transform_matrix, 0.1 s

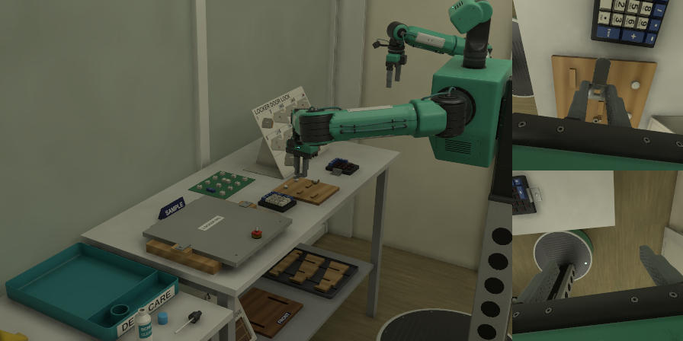R 434 -430 1186, 0 1 -100, 0 -100 -1, 110. L 585 162 965, 0 0 -100, 98 -20 0, 23. Base. Camera -286 2186 1887, 43 -82 -38, -89 -46 0
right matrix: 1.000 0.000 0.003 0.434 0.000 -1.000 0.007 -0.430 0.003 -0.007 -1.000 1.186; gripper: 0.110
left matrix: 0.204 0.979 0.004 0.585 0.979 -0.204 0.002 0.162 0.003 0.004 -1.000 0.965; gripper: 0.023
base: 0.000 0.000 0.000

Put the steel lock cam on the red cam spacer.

right matrix: 1.000 0.001 0.004 0.434 0.001 -1.000 0.006 -0.430 0.004 -0.006 -1.000 1.187
left matrix: -0.062 0.998 0.002 0.580 0.998 0.062 0.004 0.227 0.004 0.003 -1.000 0.969; gripper: 0.013
